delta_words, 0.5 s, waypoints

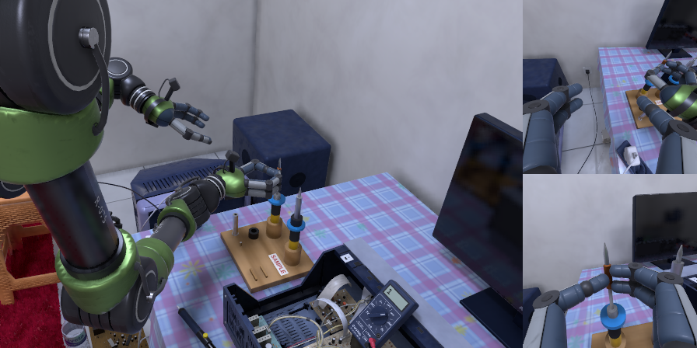R 70 596 861, 96 -2 28, 28 -1 -96, 1, tips 0 -9 129, 12 8 131, -12 9 131. L -117 550 976, 85 50 18, 21 0 -98, 77, tips 0 48 146, 12 -46 147, -12 -46 147. Base. Camera 800, 3 57 82, 100 -5 0

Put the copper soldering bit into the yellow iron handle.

R left 1 down 15 tipaway 0 close 1t500506497i500493496m500494497 L right 0 close 2t500499499i500501499m500500500 B500500500
